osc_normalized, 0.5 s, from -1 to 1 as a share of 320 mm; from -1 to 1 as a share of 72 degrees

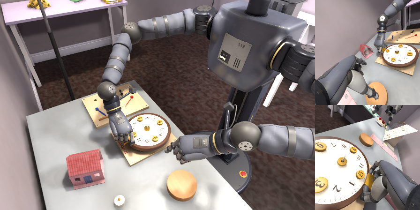R 572 -85 27, 1 1 -100, 4 100 1, 23, tips 17 21 105, 17 73 106, 6 45 63, -10 43 56, -22 42 51. L 485 162 156, -1 -28 -96, -79 60 -16, 65, tips 15 7 124, 15 -102 125, 6 -44 74, -10 -40 66, -22 -39 59. Base. Camera 787 428 726, -43 -60 -68, -82 57 1

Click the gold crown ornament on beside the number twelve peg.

[0.002, 0.003, 0.039, 0.000, 0.000, 0.000, 0.38, -0.003, -0.042, 0.009, -0.003, 0.038, 0.009, 0.000, 0.000, 0.000, 0.000, 0.000, 0.000, 0.000, 0.000, 0.000, 0.000, 0.000, 0.000, 0.000, 0.000, 0.000, -0.37, 0.000, 0.000, 0.000, 0.000, 0.000, 0.000, 0.000, 0.000, 0.000, 0.000, 0.000, 0.000, 0.000, 0.000, 0.000, 0.000, 0.000, 0.000]
